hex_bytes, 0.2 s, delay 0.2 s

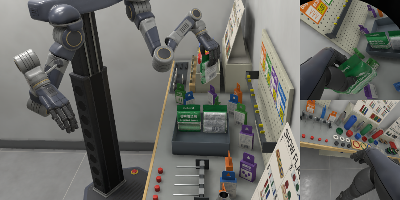R -352 601 993, 0 100 0, 76 0 -64, 96, tips 15 -12 123, 21 106 124, 4 106 125, -13 107 122, -28 104 102. L 227 652 1523, 2 100 -1, -57 2 82, 8, tips 16 -37 124, 21 -59 125, 5 -59 125, -13 -56 122, -28 -56 110. Base. Camera 1708, -4 48 88, 100 9 0

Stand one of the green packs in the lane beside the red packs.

8008008008008008000008008008008008008008008008008008008008008008005EA9277FB80E7EF685FFF800800800800800800800800800800800800800800800800800800
